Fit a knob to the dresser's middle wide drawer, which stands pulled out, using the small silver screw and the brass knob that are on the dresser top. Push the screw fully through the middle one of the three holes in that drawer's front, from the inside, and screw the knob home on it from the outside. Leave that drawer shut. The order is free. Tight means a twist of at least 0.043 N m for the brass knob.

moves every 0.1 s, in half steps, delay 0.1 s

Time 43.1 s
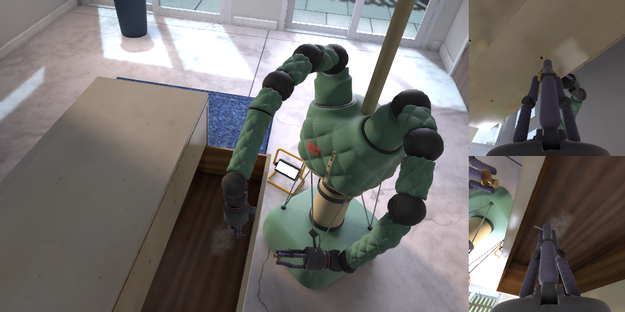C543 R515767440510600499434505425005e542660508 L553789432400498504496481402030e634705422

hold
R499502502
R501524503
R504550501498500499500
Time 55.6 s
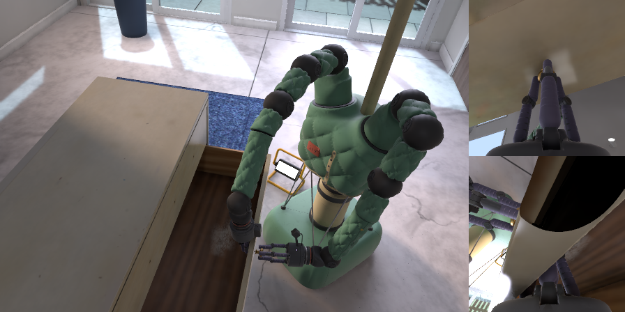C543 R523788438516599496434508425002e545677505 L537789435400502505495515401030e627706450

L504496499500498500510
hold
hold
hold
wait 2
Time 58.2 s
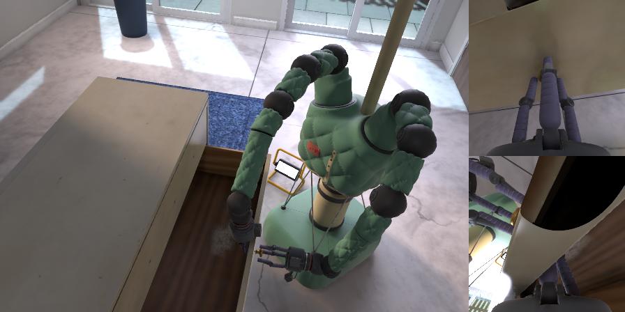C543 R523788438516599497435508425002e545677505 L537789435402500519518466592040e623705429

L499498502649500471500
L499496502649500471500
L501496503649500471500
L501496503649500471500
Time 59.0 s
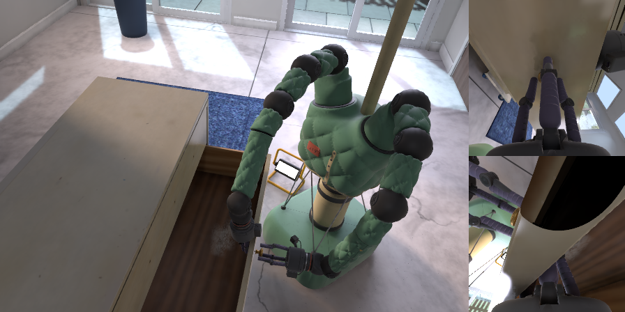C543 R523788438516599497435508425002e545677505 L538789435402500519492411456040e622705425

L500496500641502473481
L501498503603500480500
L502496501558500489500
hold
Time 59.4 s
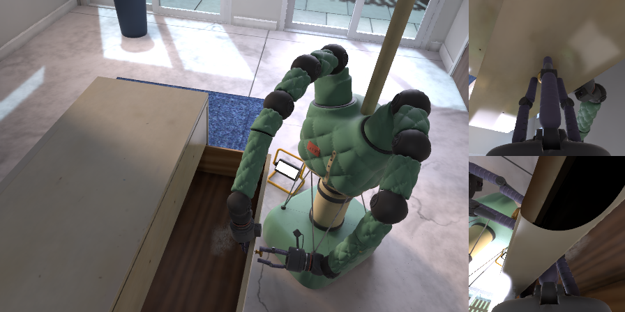C543 R523788438516599497435508425002e545677505 L538789435402499520482468407040e621705423

hold
L499496502
L499496502491500501500
L499496502453500508500
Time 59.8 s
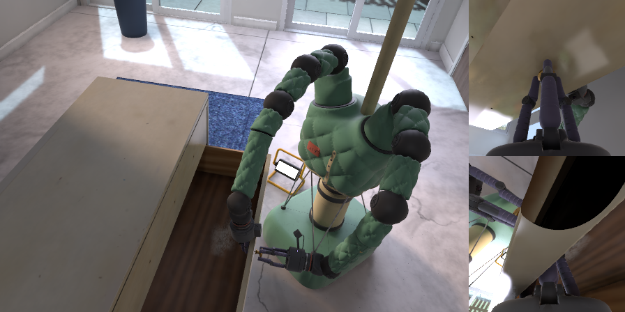C543 R523787438516599497435508425003e545677505 L538789435402499519481478404030e621705423

L497496501407500517500
L497496501371500524500
L497496501355498528500
L497496501351498529500
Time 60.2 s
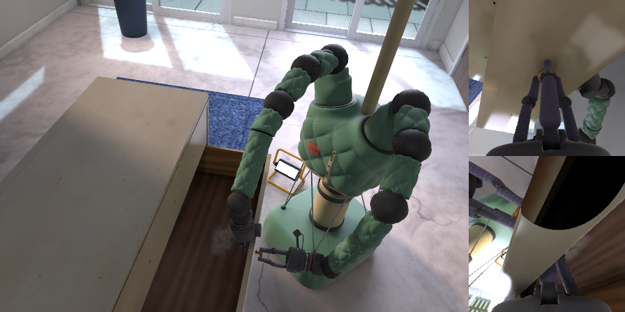C543 R523787438516599497435508425003e545677505 L538789435402499520484442420030e622705424

L497496501349498528500
L497496501349498528500
L497496501346498529500
L497496501346500529500e502506521
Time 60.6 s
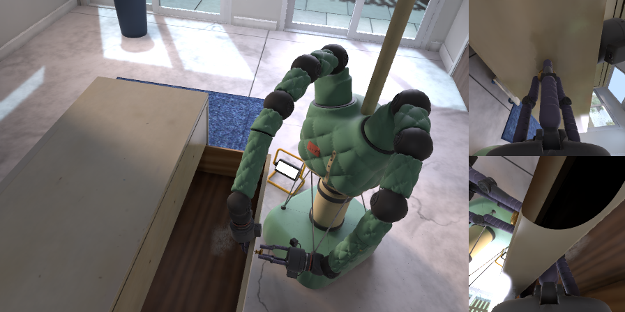C543 R523787438516599496435508425003e545677505 L538789435402499519498401489030e622705425

L497496501346500529500
L497496501346498529500
L497496501348498530500
L497496501348498530500
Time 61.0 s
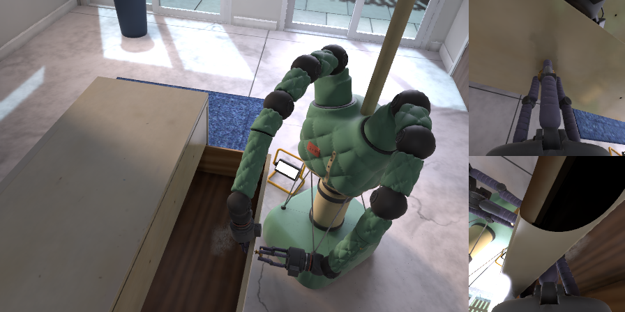C543 R523787438515599497435508425003e545677505 L538789435402500520515435574030e623705429

L497496501348498530500
L497496501346498529500
L497496501346498529500
L497496501348500530500
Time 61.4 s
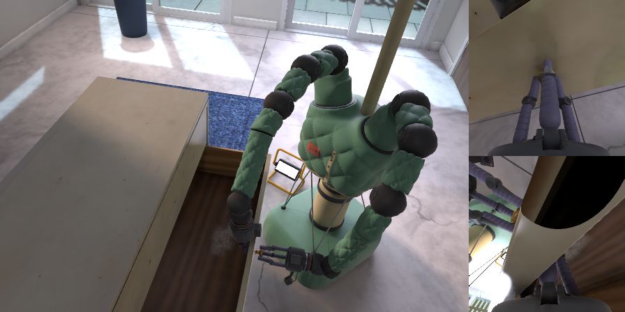C543 R523787438515599497435508425003e545677505 L538789435402499519519515597030e623706432

L497496501348500530500
L497496501348500530500
L497496501348498530500
L497494501346498529500
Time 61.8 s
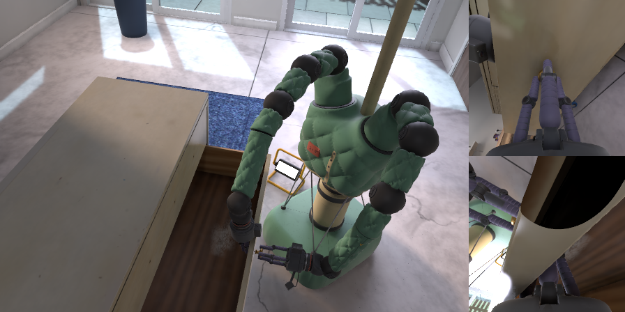C543 R523788438515599497434508425003e545677505 L538789435402499520510584553030e624707435

L497494501346498529500
L497494501346500529500
L497496501349500528500e503514537
L497496501349500528500
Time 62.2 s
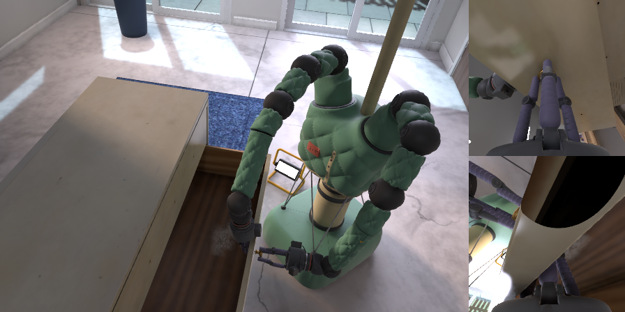C543 R523787438516599497434508425003e545677505 L537789435402499519496598482030e625707438

L497496501348500530500
L497496503346500529500
L497496503355498528500
L497496503393498519500
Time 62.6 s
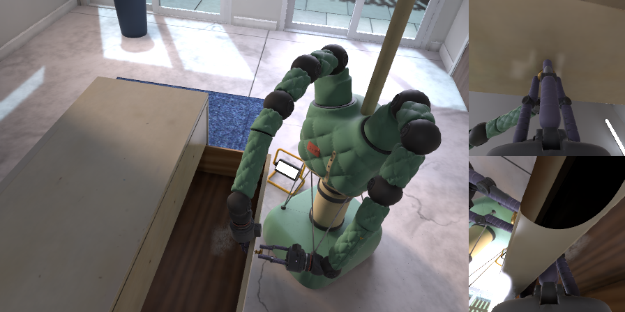C543 R523788438516599497434508425003e545677505 L537789435402499520482541411030e626710446

L497496501440500511500
R504496501500500500500 L497496501
L497496501491500501500
hold
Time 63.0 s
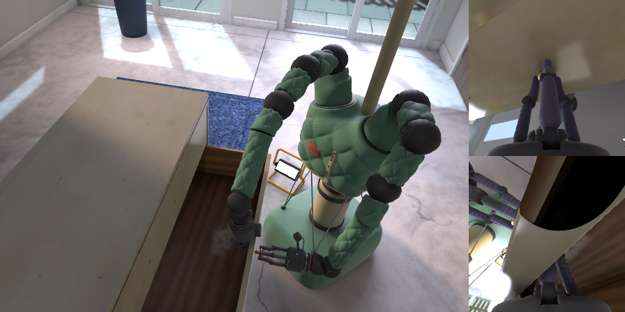C543 R523788438516599497435508425003e545677505 L537789435402499520480506402030e626710447

hold
hold
L497496501500500500510
hold
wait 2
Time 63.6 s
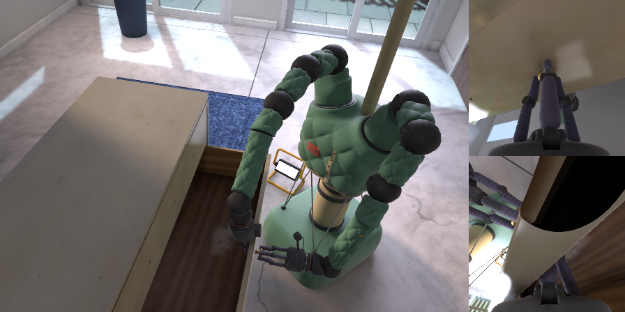C543 R523788438515599497435508425003e545677505 L537789435402499519481504402030e626710447

hold
hold
L500496500525500493500
L502496501569500486500
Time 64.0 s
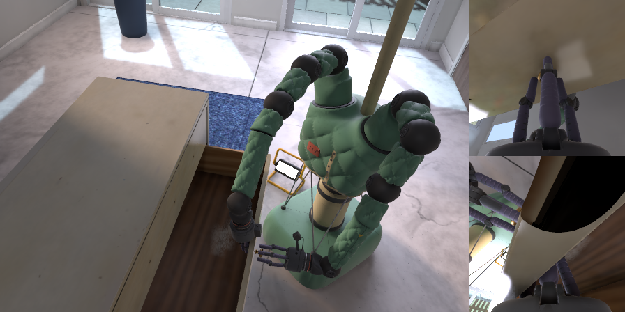C543 R523788438515599497435508425003e545677505 L537789435402499519481505402040e626710447

L502496501612500478500
L501496503638500474500
L501496503647500473500
L501496503651502472500
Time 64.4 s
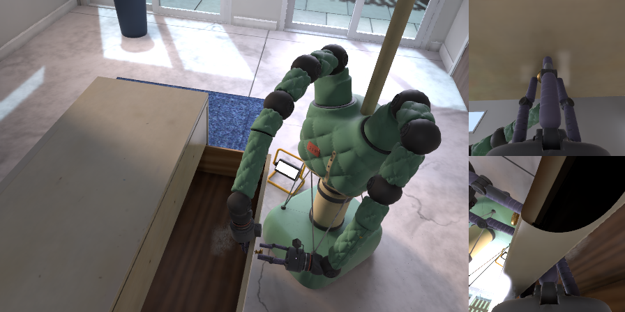C543 R523788438515599497435508425003e545677505 L537789435402500519483552416040e626709444

L501496503651502472500
L502496501652502470500
L502496501652500470500
L501496503652500470500
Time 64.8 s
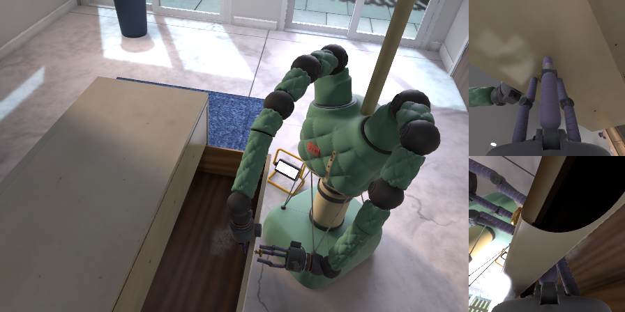C543 R523788438515599497435508425003e545677505 L537789435402499520496599483040e625707438

L501496503651500472500
L501496503651500472500
L499496502651500472500
L499496502651502472500
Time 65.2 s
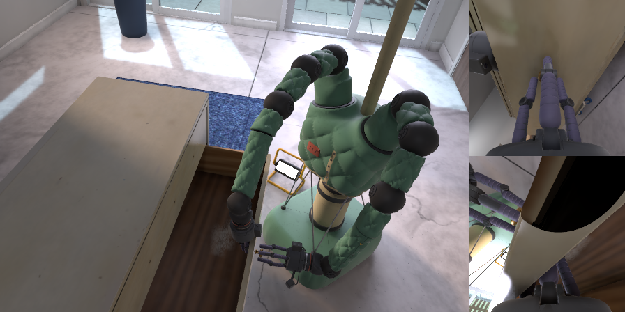C543 R523788438515599497435508425003e545677505 L537789435402499519512577563040e624706434

L499496502651502472500
L500496500651502472500
L501496503652502470500
L501498503650502469500
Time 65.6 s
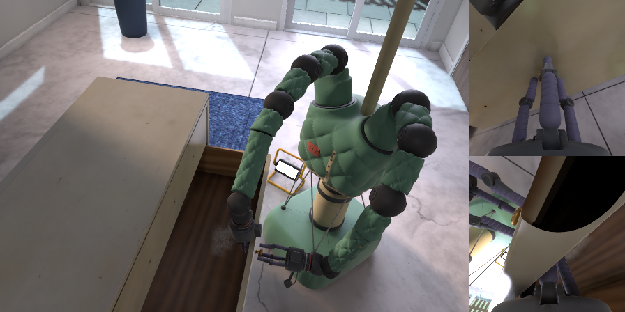C543 R523788438515599497435508425003e545677505 L537789435402499519519491598040e623706429

L502496501650500469500
L501498503650500469500
L499496502652500470500
L499496502651500472500
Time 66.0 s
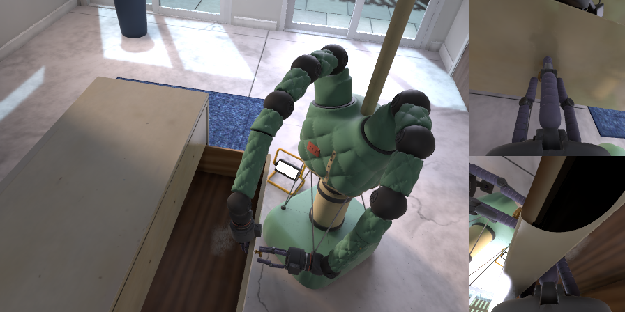C543 R523788438515599497435508425003e545677505 L537789435402500519511419558040e622705426

L499496502651500472500
L501496503651500472500
L502496501651502472500
L502496501651502472500
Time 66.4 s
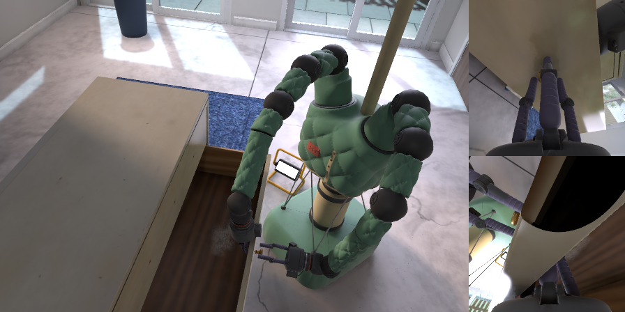C543 R523788438515599497435508425003e545677505 L537789435402500519498401488040e622705425

L499496502651502472500
L499496502652500470500
L499496502627500475481
L501498503583500484500
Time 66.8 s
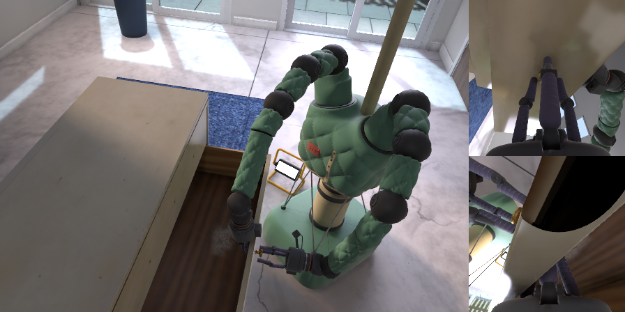C543 R523788438515599497435508425003e545677505 L537789435402500519483453413040e621705423

hold
hold
hold
L500496500
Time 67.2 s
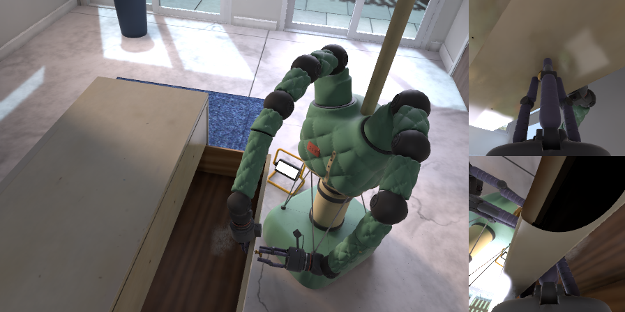C543 R523788438515599497435508425003e545677505 L537789435402499519481478404031e621705423

hold
hold
L499496502474500504500
L499496502429500513500
L499496502387500521500
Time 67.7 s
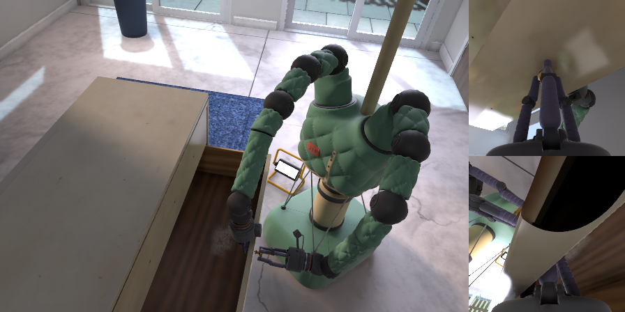C543 R523788438515599497435508425003e545677505 L537789435402500520481472406030e621705423

L497496501362500526500
L497496501353498527500
L497496501351498529500
L497496501348498530500
